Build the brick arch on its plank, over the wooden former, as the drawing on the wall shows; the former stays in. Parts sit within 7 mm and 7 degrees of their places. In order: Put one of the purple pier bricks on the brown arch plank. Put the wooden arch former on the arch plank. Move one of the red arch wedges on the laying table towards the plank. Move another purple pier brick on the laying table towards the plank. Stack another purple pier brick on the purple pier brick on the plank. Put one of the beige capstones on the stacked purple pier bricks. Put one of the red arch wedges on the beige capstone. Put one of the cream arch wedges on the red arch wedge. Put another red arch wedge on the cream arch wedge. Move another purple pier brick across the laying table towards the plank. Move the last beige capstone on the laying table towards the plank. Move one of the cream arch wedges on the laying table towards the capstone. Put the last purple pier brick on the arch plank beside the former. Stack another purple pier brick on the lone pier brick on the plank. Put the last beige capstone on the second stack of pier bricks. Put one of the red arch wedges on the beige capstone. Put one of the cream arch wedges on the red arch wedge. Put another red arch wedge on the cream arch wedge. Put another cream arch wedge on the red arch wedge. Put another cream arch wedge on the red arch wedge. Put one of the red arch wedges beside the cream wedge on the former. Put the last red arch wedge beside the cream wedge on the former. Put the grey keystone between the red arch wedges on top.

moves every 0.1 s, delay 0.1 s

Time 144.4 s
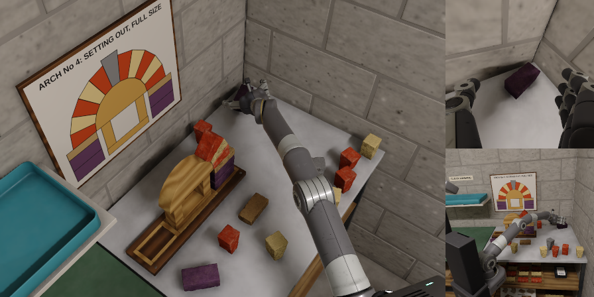C550 R520811576478552583594487533150t500412676i530585678m500585678r470586678e562763425

hold
R500503500e503503500
R500511500e502510500
R500519500e501517500
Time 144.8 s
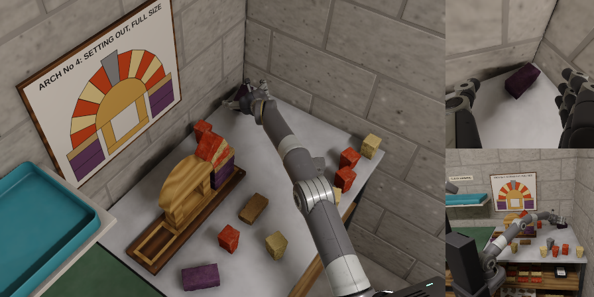C550 R520814576478552583594487533150t500412676i530585678m500585678r470586678e562765425

R499522499e500520500
R500518500e500520499
R500511500e500513500
hold
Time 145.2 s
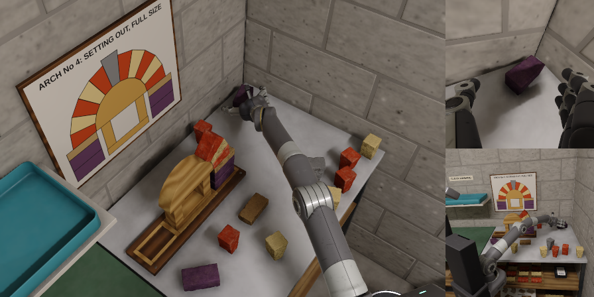C550 R520822576478552583593487533150t500412676i530585678m500585678r470586678e562773425

hold
hold
hold
hold
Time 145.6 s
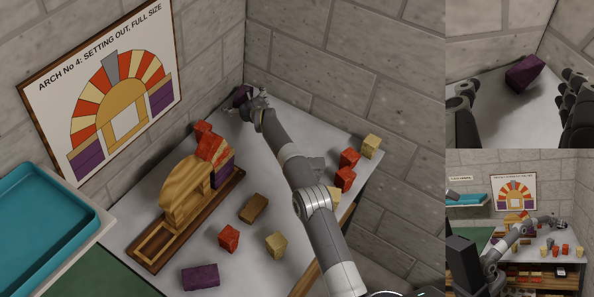C550 R520822576478552583593487533150t500412676i530585678m500585678r470586678e562773425

R498505505504500501500
R497511512508500502500
R496517517510500503500
R496516518512501504500
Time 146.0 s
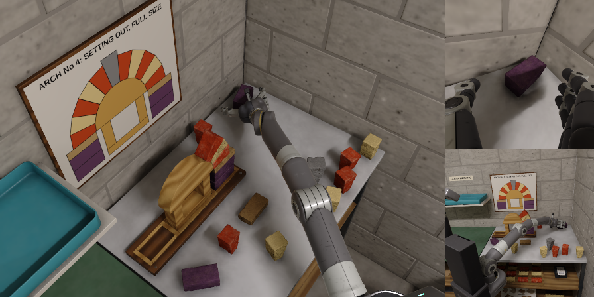C550 R519825580477545586594486532150t500412676i530585678m500585678r470586678e562780427

R496515517512501503500
R495514515511500503500
R498510512508500502500
R499507507506500501500
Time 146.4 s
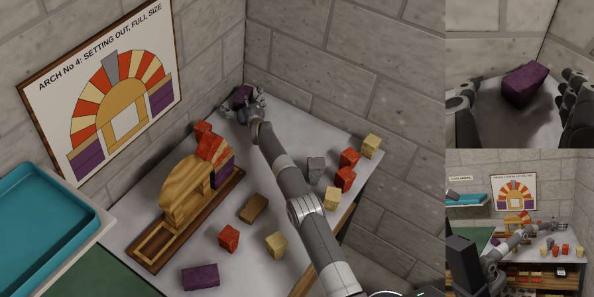C550 R517831587476530592595486529150t500412676i530585678m500585678r470586678e560797429

R498503503
R499501501
hold
Rt500505500i500495500m500496500r500496500
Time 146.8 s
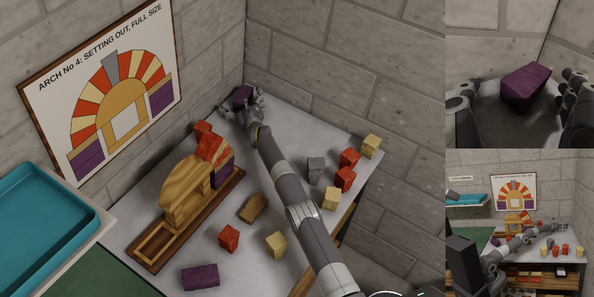C550 R516832588476526593595485529150t500412676i530585678m500585678r470586678e560801430

Rt500513500i500488500m500488500r500488500
Ri500488500r500489500
Rt500509500i500488500m500489500r500489500
Rt500505500i500488500m500489500r500489500
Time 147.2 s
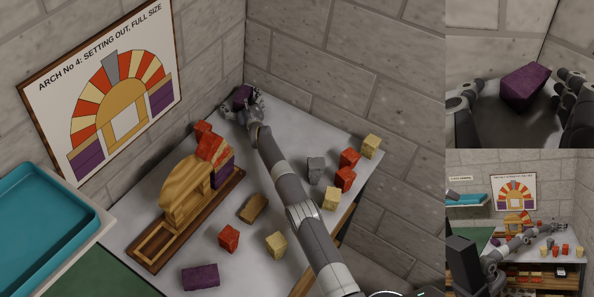C550 R516832588476526593595485529127t500424676i530573678m500574678r470574678e560801430

Rt500505500i500488500m500489500r500489500
Rt500506500i500488500m500489500r500489500
Rt500508500i500488500m500489500r500489500
Rt500509500i500488500m500489500r500489500
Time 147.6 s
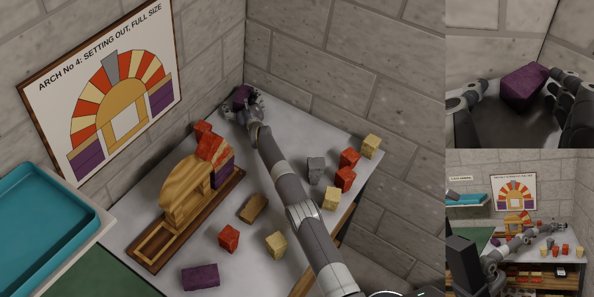C550 R516832588476526593595485529105t500431676i530556678m500559678r470559678e560801430

Rt500510500i500488500m500489500r500489500
Rt500510500i500488500m500488500r500488500
Rt500510500i500488500m500488500r500488500
Rt500510500i500488500m500501500r500488500
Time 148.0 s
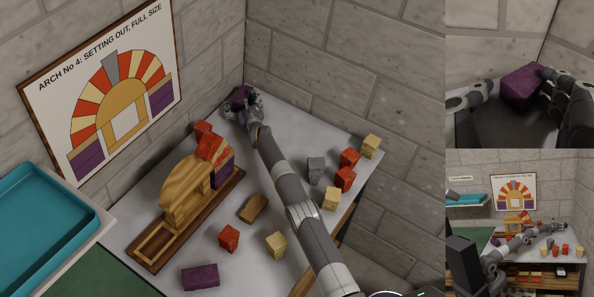C550 R517832588476526594595485529083t500442676i530542678m500548679r470545678e560801430

Rt500510500i500488500r500488500
R497500499t500511500i500488500r500488500
Rt500511500i500495500r500499500
Rt500499500i500495500r500500499
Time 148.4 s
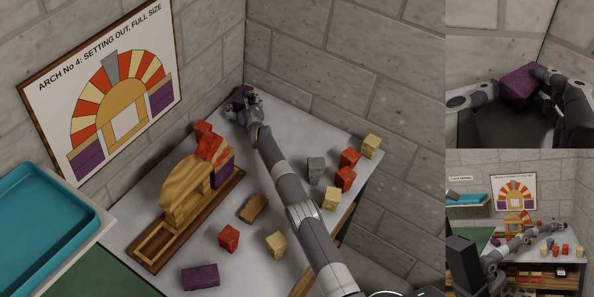C550 R516832588476526594595485529076t500451676i530529678m500550678r470538679e560801429

Rt500503499i500499499m500498499r500494498
R502500501t500511497i500494498m500493499r500488497
Rt500521496i500491497m500489499r500485497
R501500500t500523495i500491497m500489499r500486497
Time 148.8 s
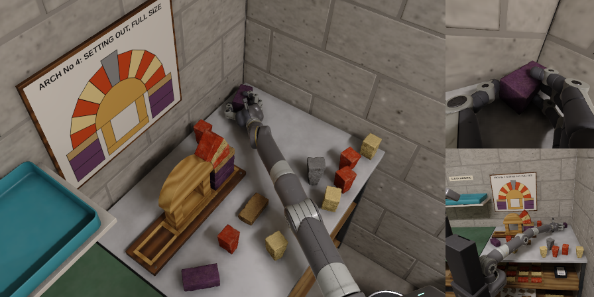C550 R516832588476526593595485529072t500453676i530525677m500548678r470537678e560801430

Rt500523495i500492498m500488499r500483497
R500499500500500501500t500522496m500487499r500481497
Ri500497500m500486498r500480496
Ri500498500m500485498
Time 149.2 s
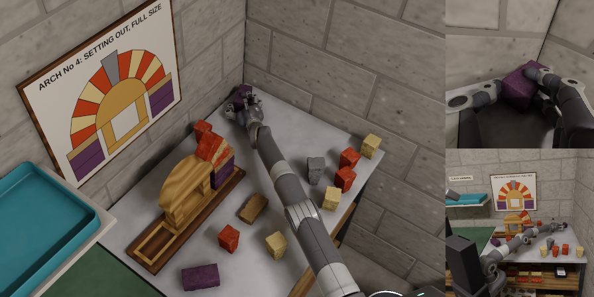C550 R516832588476526594595485528067t500458675i530516674m500548678r470538679e560800429

Rr500479495
hold
hold
R501499498
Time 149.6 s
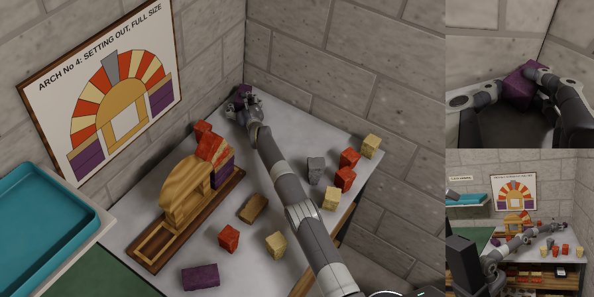C550 R516832588476526594595485528065t500458675i530514674m500547678r470537679e560800429

R502498496
R502498493t500520496i500498500m500485498r500479495
R502498489
R501499484t500519496i500497500m500486498r500478495
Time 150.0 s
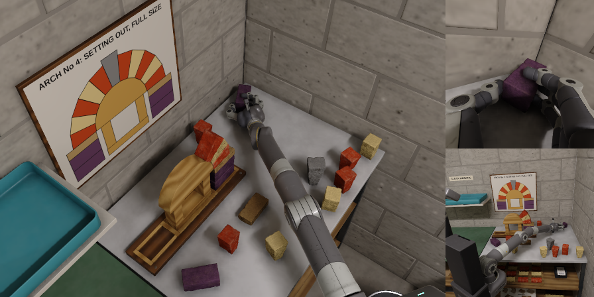C550 R517832586476526594595485528059t500461675i530514674m500544678r470535679e558790428

R502499482i500497500m500486498r500478495
R504499481t500519496i500497500m500486498r500478495
R506499480
R506499480
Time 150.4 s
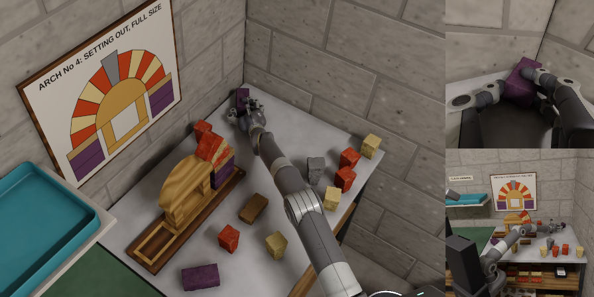C550 R518832578476525594595485529055t500463675i530510674m500541678r470533679e557776424

R507500482
R506500485
R505500488499500500500
R503500491
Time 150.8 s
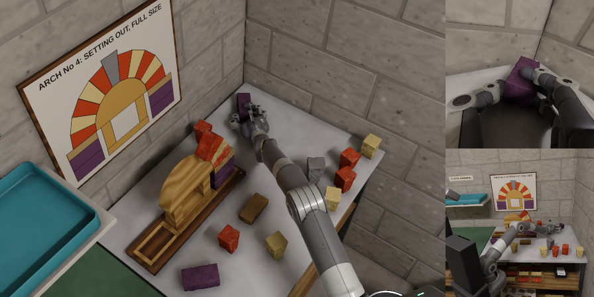C550 R521832571475526593594485529054t500463675i530510674m500541678r470533679e558767421

R503501494t500514497m500491499r500484496
R502501497t500505499m500497500r500494499
Rt500499500i500501500m500501500r500501500
Rt500498500i500502500m500502500r500502500
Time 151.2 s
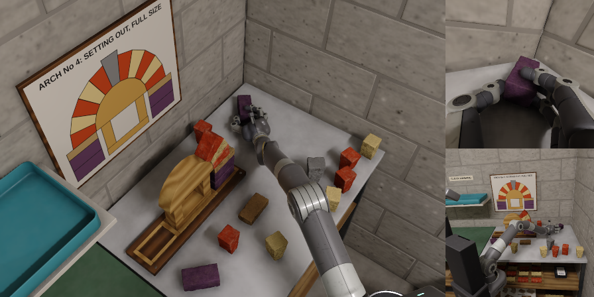C550 R521832569475526593594485529056t500462676i530510674m500541678r470533680e558766420

R501500500500500500500t500497500i500504500m500504500r500503500
Rt500497500i500505501m500505500r500504500
Rt500488500i500523503m500512500r500513499
R500500500t500484500i500533503m500514500r500515498
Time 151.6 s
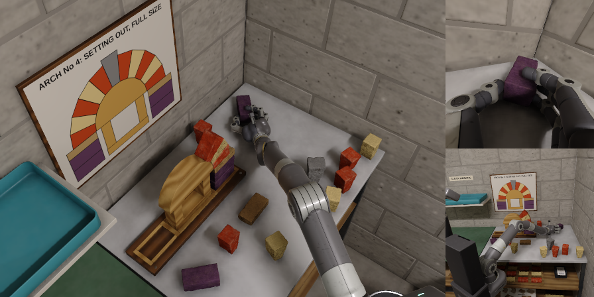C550 R522832569475526593594485529067t500456676i530518676m500547678r470540680e558766420

Rt500489500i500529503m500509500
Rt500496500i500519501m500501500r500505499
Ri500509500m500496500
R499500500t500501500m500495500
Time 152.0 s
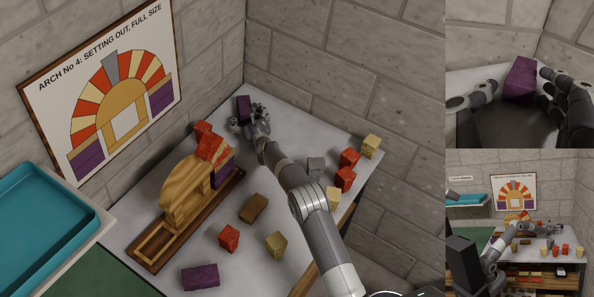C550 R522832569475526593594485529085t500446676i530547678m500555678r470550678e558766420

Ri500502500
hold
R501500500i500501500
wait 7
R499497500498500500500
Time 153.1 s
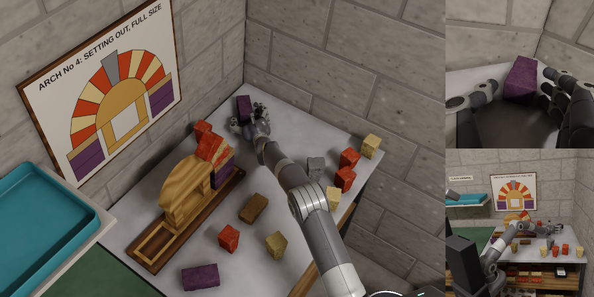C550 R521832569475526593594485529081t500447676i530550678m500551678r470550678e558766420

R499495500495500499500
R500491500492500498500
R500490500490500497500
R500488500487500496500
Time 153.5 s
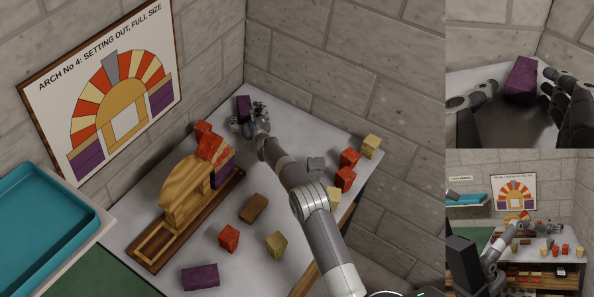C550 R521830569476535591594486530081t500447676i530550678m500551678r470550678e560763420

R499485501485500496500
R500485501485500496500
R500487501486500496500
R500490501489500497500
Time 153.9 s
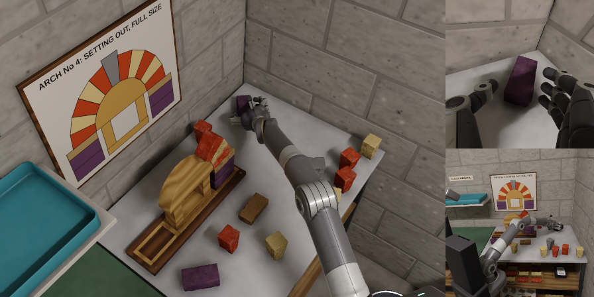C550 R521824569479554581593487533081t500447676i530550678m500551678r470550678e564764421

R500492500492499498500
R500497499495499499500
R500499500
hold
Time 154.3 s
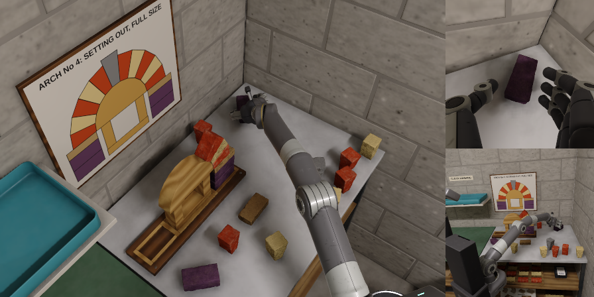C550 R521822569480563575593488535081t500447676i530550678m500551678r470550678e564767423

hold
R500498499502502500500t500504500i500496500m500496500r500496500
R500494499505505500500t500503500i500498500m500498500r500498500
R499492499508506500500t500510500i500495500m500495500r500495500
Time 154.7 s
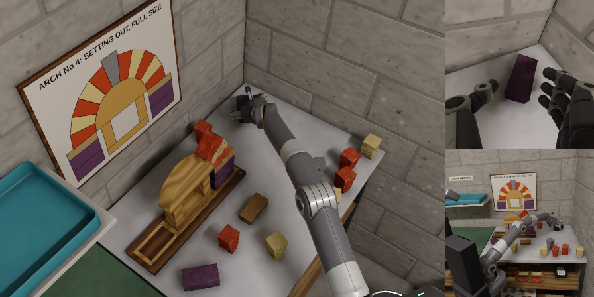C550 R521821569482560578594487531077t500449676i530548678m500549678r470548678e562765422

R500492499509506500500t500502500i500499500m500499500r500499500
R501495500507506500500t500508499i500495499m500495499r500495499
R500495500506505500500t500499500i500499500m500499500r500499500
R500498500504503500500t500498500
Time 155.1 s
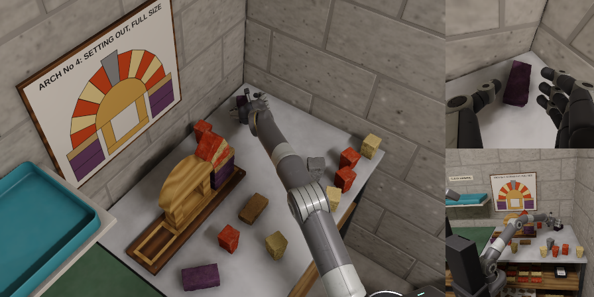C550 R522818569488552585596484523068t500455676i530545678m500546678r470545677e554762417

R500499500i500502500
Ri500501500
hold
R500502501
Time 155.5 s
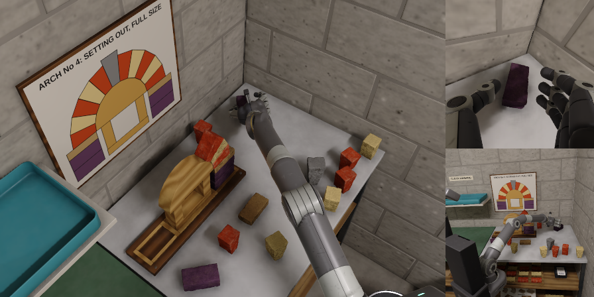C550 R522818569490550586596484521071t500452676i530546678m500546678r470546678e553762416

R500510505
R499520509
R498526512
R498525512t500504500i500496500m500496500r500496500
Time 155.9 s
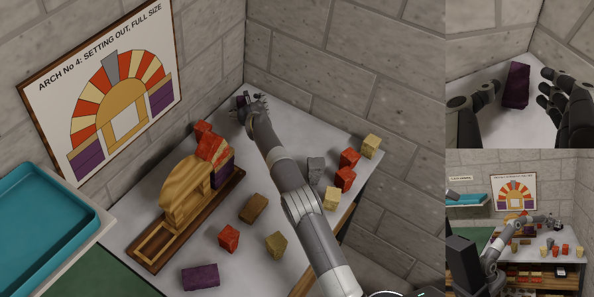C550 R521824572490550586596484521071t500452676i530546678m500546678r470546678e553769420

R499520509t500512500i500488500m500488500r500488500
R500513506t500512500i500488500m500488500r500488500
R500505503t500512500i500488500m500488500r500488500
R500502501t500501500i500498500m500499500r500498500
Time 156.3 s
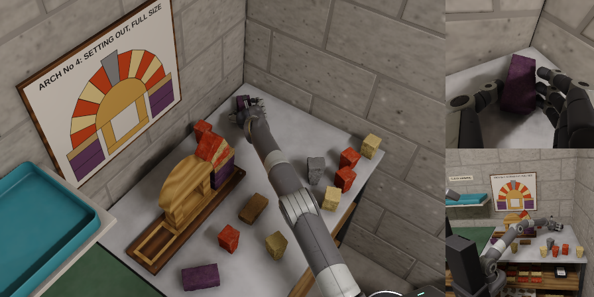C550 R520831576490550586596484521053t500461676i530534678m500538679r470534678e553777423

Rt500507498i500499499m500495498r500499499
Rt500516495i500496498m500490497r500496498
R501500500t500522494i500492498m500487497r500491498
R501492500m500486497
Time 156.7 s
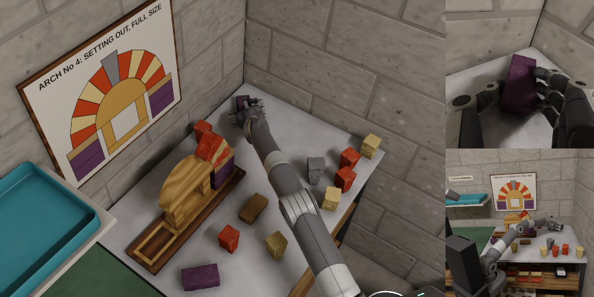C550 R520831576490550586596484521052t500463675i530529676m500538678r470533677e553777423

R502483500499499500500t500522494i500494499m500483497r500489498
R504477497498496499500i500495499m500482496r500488497e519483502
R506477492495491498500m500481496e529477502
R510481486494487497500r500487497e536472503
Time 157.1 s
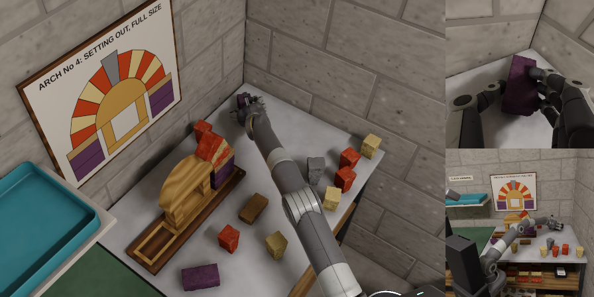C550 R522826575487553584595483525051t500465675i530524675m500539678r470534678e560771423

R512486482494485497500
R509490482494486497500
R507492485496488498500
R503495491498493499500
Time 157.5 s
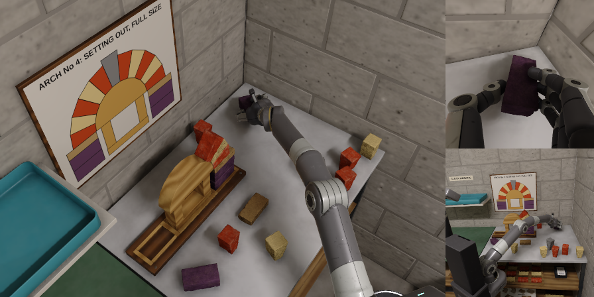C550 R526822567473562574586482547051t500465675i530522675m500539679r470534678e575761423

hold
R500498499
R502498500500500501500
R502497500
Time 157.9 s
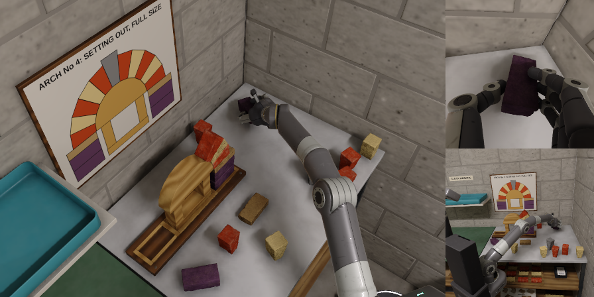C550 R527822566472563573585482549051t500465675i530522675m500539679r470534678e577761423

hold
hold
hold
hold
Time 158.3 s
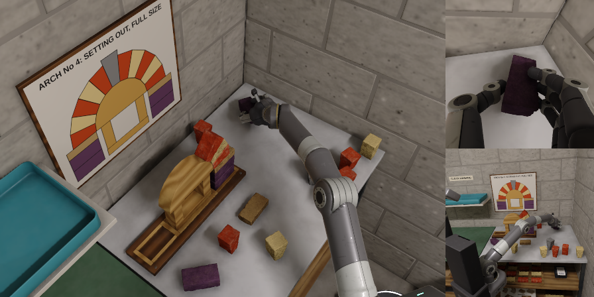C550 R527821566471563572586483549051t500465675i530522675m500539679r470534678e577761423

R500497499
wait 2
R500498499
hold
R503498495500497500500
R508497488499493499500
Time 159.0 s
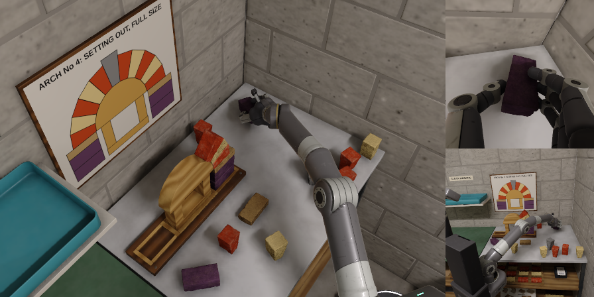C550 R527822565469563571584483552051t500465675i530522675m500539679r470534678e578760423

R514496482497489499500
R515496478496485499500
R517497477496483500500
R517496476497482501500
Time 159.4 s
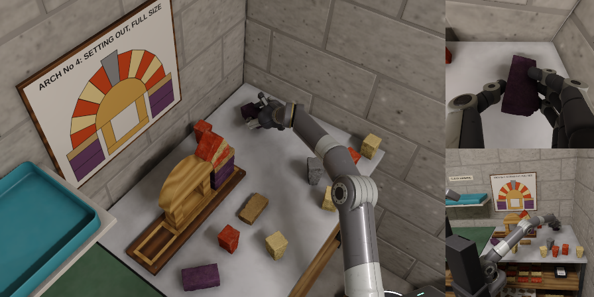C550 R533821557458567561572484567051t500465675i530522675m500539679r470534678e593757422

R517496475498481501500
R517497475499480502500
R517497476499481503500
R517498477499481504500
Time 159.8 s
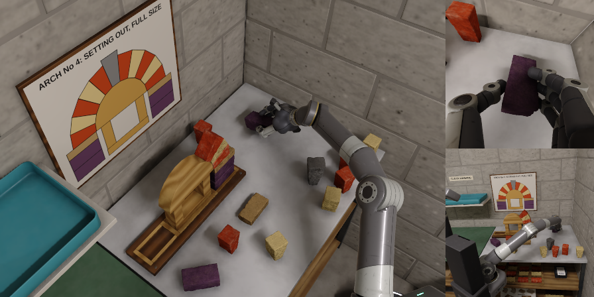C550 R540820546441567546551487585051t500465675i530522675m500539679r470534678e610758421

R516498476500481505500
R516498477502481506500
R516499477502482507500
R516501477502483508500
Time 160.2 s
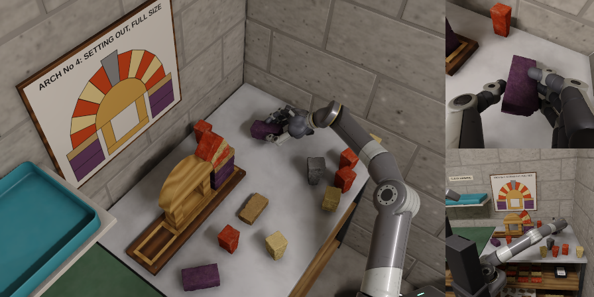C550 R548820534425560527524487596051t500465675i530522675m500539679r470534678e622765420

R514503478503483508500
R513504481504484508500
R509508486503488507500
R505513491501493505500
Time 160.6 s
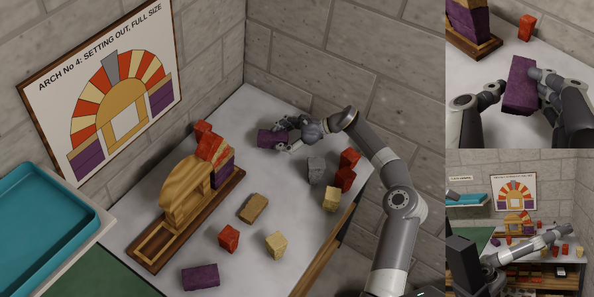C550 R552823527415551513506484598051t500465675i530522675m500539679r470534678e629774421

R502511496500497503500
hold
R500499499
hold
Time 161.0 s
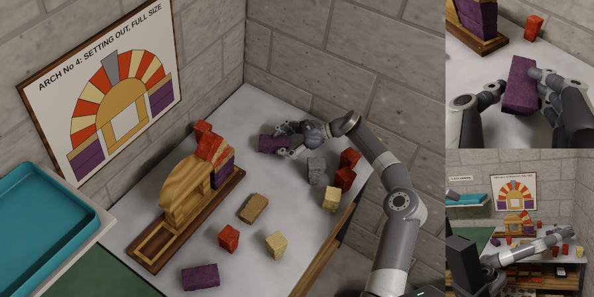C550 R552826526414550512505484599051t500465675i530522675m500539679r470534678e630777422

hold
hold
R501502499500499501500
R501506499
R501508500
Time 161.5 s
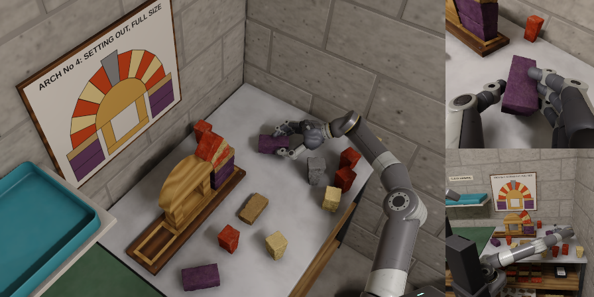C550 R552827526414550511504484599051t500465675i530522675m500539679r470534678e630778422

R500508500
R500506499
R500505499t500515496m500485496r500491498
Rt500505499m500495499r500497499
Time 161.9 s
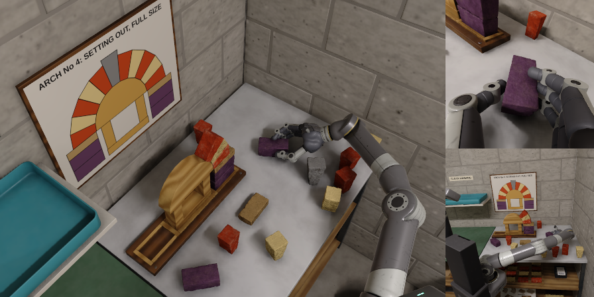C550 R552831526414550511504484599051t500465675i530522675m500539679r470534678e630780423

R500500500t500499500i500501500m500501500r500501500
Rt500498500i500502500m500502500r500502500
Rt500497500i500504500m500503500r500503500
Rt500497500i500505500m500504500r500504500
